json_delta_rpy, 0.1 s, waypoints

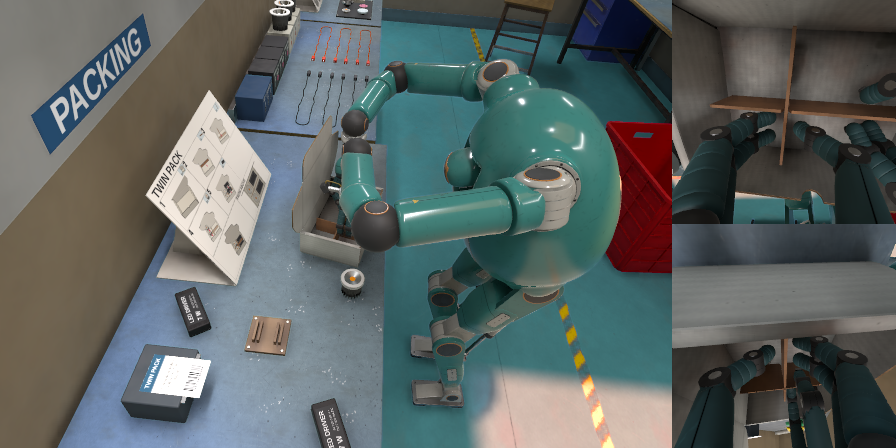R 430 -27 40, -2 44 -90, -98 16 10, 18, tips 0 -18 145, 12 17 146, -12 17 146. L 424 60 43, 2 9 -100, -21 -97 -9, 18, tips 0 19 145, 12 -17 146, -12 -17 146. Base. Camera 418 916 901, 3 -71 -70, -99 -10 5

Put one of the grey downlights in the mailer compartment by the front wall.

{"right": {"position": {"x": 0.0, "y": 0.0, "z": -0.3}, "rotation": {"roll": 0.2, "pitch": -0.1, "yaw": 0.5}, "grip": 0.16, "thumb": {"thumb_x": 0.0, "thumb_y": -1.2, "thumb_z": 0.0}, "index": {"index_x": 0.0, "index_y": 1.5, "index_z": 0.0}, "middle": {"middle_x": 0.0, "middle_y": 1.4, "middle_z": 0.0}}, "left": {"position": {"x": -0.6, "y": -0.8, "z": 0.0}, "rotation": {"roll": 0.0, "pitch": 0.0, "yaw": 0.5}, "grip": 0.17, "thumb": {"thumb_x": 0.0, "thumb_y": 1.2, "thumb_z": 1.0}, "index": {"index_x": 0.0, "index_y": -1.6, "index_z": 0.0}, "middle": {"middle_x": 0.0, "middle_y": -1.6, "middle_z": 0.0}}, "base": {"forward": 0.0, "left": -0.1, "turn_left": 0.0}}
